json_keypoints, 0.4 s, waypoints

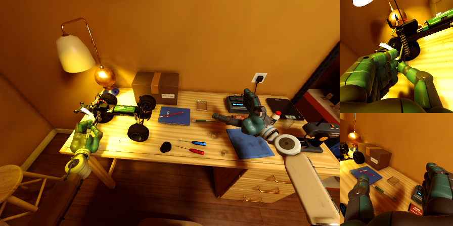R 627 -262 223, 87 48 -13, 49 -82 28, 156, tips 0 -96 181, 43 93 184, 14 93 184, -14 93 184, -43 93 184. L 541 496 78, 91 37 -20, 24 -85 -48, 0, tips 0 17 181, 43 -6 180, 14 -6 180, -14 -6 180, -43 -6 180. Camera 99 7 695, 70 6 -71, 8 -100 0
{"right": {"points": [522.4, -318.8, 238.4, 583.2, -188.9, 198.3, 670.3, -334.4, 246.9], "thumb": [0.0, -95.8, 180.6], "index": [42.7, 92.8, 183.7], "middle": [14.2, 92.8, 183.7], "ring": [-14.2, 92.8, 183.7], "little": [-42.7, 92.8, 183.7]}, "left": {"points": [432.7, 450.9, 102.7, 543.8, 487.1, 73.6, 539.0, 504.0, 83.1], "thumb": [0.0, 17.3, 181.1], "index": [42.7, -5.8, 179.8], "middle": [14.2, -5.7, 179.7], "ring": [-14.2, -5.8, 179.8], "little": [-42.7, -5.7, 179.7]}}

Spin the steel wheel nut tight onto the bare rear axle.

{"right": {"points": [522.9, -319.2, 238.0, 583.7, -189.3, 197.9, 670.8, -334.8, 246.6]}, "left": {"points": [434.1, 449.2, 100.7, 546.3, 481.2, 68.8, 539.0, 506.7, 82.9], "thumb": [0.0, 21.6, 180.1], "index": [42.7, -15.0, 183.2], "middle": [14.2, -14.5, 183.2], "ring": [-14.2, -15.1, 183.2], "little": [-42.7, -14.5, 183.2]}}
